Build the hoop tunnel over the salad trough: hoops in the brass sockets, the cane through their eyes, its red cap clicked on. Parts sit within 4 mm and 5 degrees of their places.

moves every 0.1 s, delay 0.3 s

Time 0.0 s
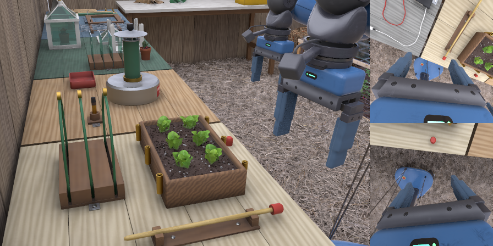C525 R563588500495600498445499584094e641548521 L549568374495600501447496585094e623535400

hold
B502500497
B505500491
B511500482
B517500473
B522500465
B525499458
B529499452
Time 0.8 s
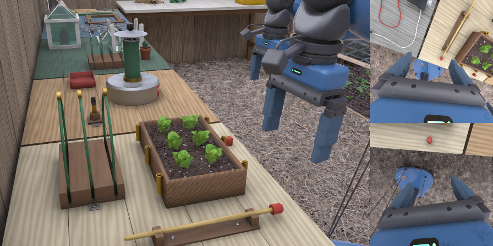C525 R561587503495600498449499586094e640548521 L543567378494600501451496587094e619535401

B532499448
B533499444
B534498443
B534499443
B533499444
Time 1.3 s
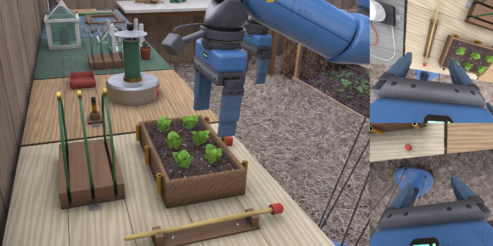C525 R552588522495600499467499594094e632548525 L509568403495600502469496595094e587535411

B531499447
L501499500 B529499452
B526499457
B522499463
B517500471
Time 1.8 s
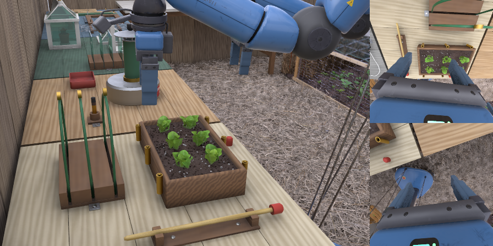C525 R546588544495600500487499599094e626548529 L480568436496600503489496599094e558535428

B512500480
B506500489
hold
hold
hold
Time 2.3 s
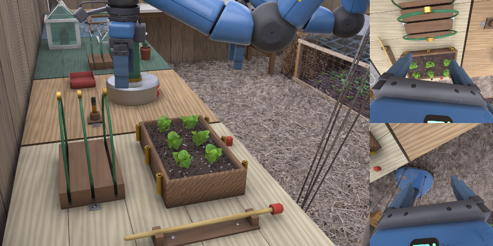C525 R545588555495600501497499600094e624548532 L469568454496600503499497600094e546535438

hold
hold
hold
L490497499500500500460
L481494497500499500460
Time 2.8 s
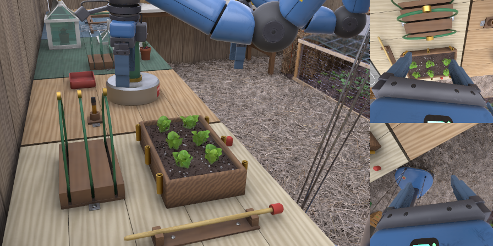C525 R546588554495600501497499600094e624548532 L470567453496600504499496600094e546535438

L480494497501494498460
L483495498502488496460
L487496498502484496465
L490497499502483495500
L492497499503483495500
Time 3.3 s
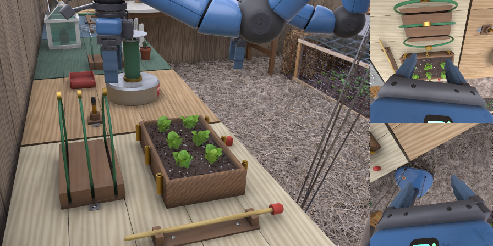C525 R546588554495600501497499600094e624548532 L462566453498600505493495600064e540531438

L493496499504483495500
L493497498504483495500
L493496497504483495500
L494496497505483495500
L495497495505484495500
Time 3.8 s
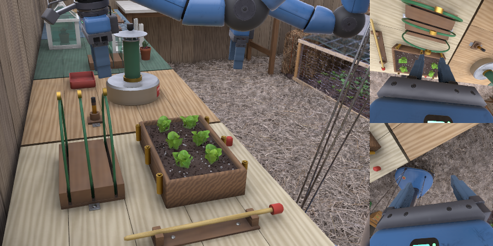C525 R546588555495600501497499600094e624548532 L457564452506599511461492592037e532524437

L497497494505484495500
L499496493505484495500
L502497493505483495500
L504498493505483495500
L505498493505484495500
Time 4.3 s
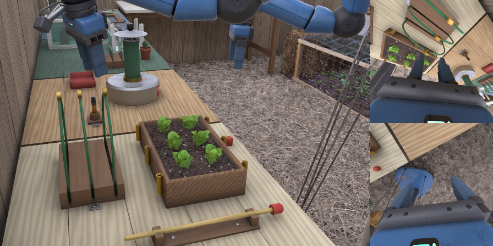C525 R546588554495600501497499600094e624548532 L454562449511597523431490571037e527520432

L505498494506484495500
L506499494506483495500
L506500494505483496500
L506501495505484496500
L505502496506484496500
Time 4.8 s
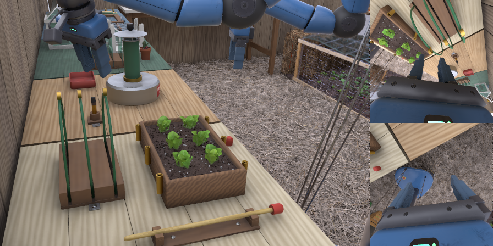C525 R546588554495600501497499600094e624548532 L456561446510593535412492548037e528521428

L505504497505483496500
L504506499505483497500
L502508501505483497500
L500508502505483498500
L499508504505483498500
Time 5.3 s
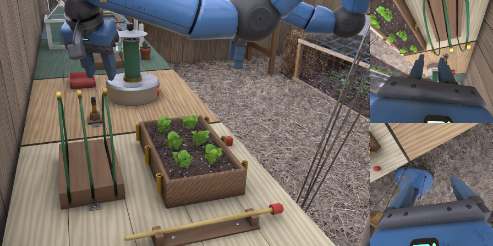C525 R546588554495600501497499600094e624548532 L459563444503588548401496513037e536528424

L498509505505482498500
L497509506504482500500
L497511507504484500500
L496517512503490500500
L494523516
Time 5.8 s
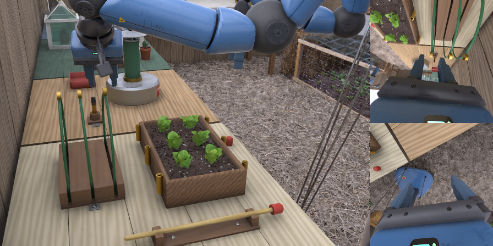C525 R546588554495600501497499600094e624548532 L459568446490584554401500483037e542532423

L495522515
L496516510
L499508505
hold
hold
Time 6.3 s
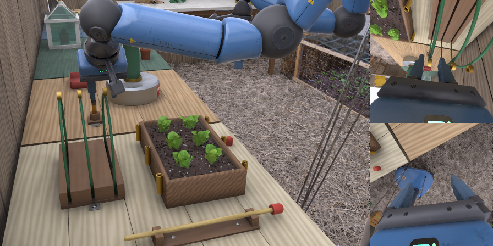C525 R546588554495600501497499600094e624548532 L456578452484582555404500471037e545535426

hold
hold
hold
L500500500500500500464
hold
hold
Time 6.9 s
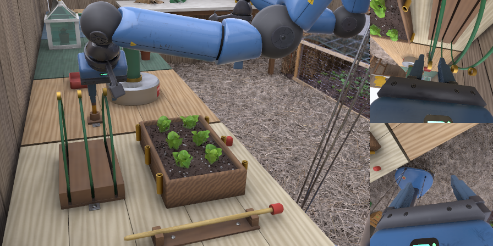C525 R546588554495600501497499600094e624548532 L456579453483582555404500471037e546535426

hold
hold
hold
hold
hold
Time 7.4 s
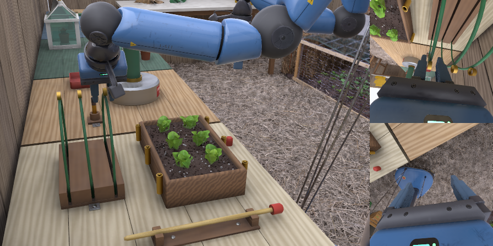C525 R546588554495600501497499600094e624548532 L456579453483582555404500471011e546535426

L500494500
L500485500
L500472501500499500500
L501460502500497500500
L503459504500492500500
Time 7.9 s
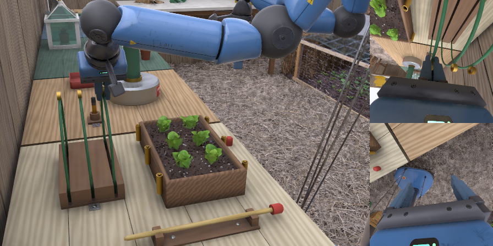C525 R546588554495600501497499600094e624548532 L456576453483582555404500471008e545535426

L507469508500486500500
L511479512500483500500
L513485515500482500500
L514488516500482500500
L515491517501482500500
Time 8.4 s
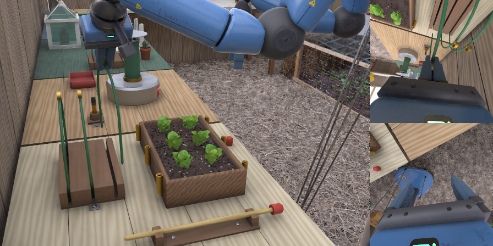C525 R546588554495600501497499600094e624548532 L458559456475582551410500456008e548536427

L515492518501482500500
L515492517500482500500
L516492517500482500500
L516493517500482500500
L516494517500482500500
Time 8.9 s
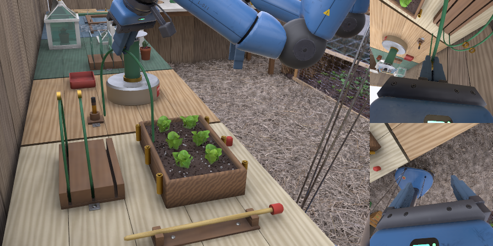C525 R546588554495600501497499600094e624548532 L466554465459582540431500428008e560542432

L516494517500482500500
L516495517500482500500
L517496517500483500500
L517497517500483500500
L517499517500482500500
